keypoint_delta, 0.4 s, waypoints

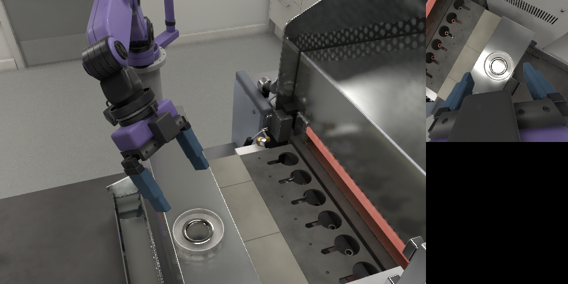R -50 449 420, 46 84 -29, -54 0 -84, 94. Camera 614, 0 66 75, 100 0 0

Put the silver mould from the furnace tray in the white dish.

done
